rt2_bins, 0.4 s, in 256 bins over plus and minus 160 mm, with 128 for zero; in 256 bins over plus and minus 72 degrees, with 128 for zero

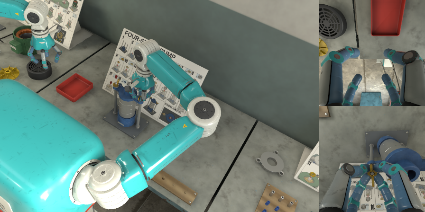R 442 -102 196, 0 1 -100, 72 69 1, 12, tips 0 -12 122, 13 0 123, 0 13 122, -12 0 122. L 355 306 198, 0 0 -100, 71 -70 1, 59, tips 0 36 123, 37 0 124, 0 -37 123, -36 0 123. Base. Camera -221 -504 1004, 61 29 -74, 55 -82 13

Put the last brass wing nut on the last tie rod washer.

0 128 128 128 128 128 47 255 128 125 130 132 128 130 128 132 130 124 128 130 128 128 128 128 128 128 135 128 128 128 128 128 128 128 128 128 128 128 128 128 128 128
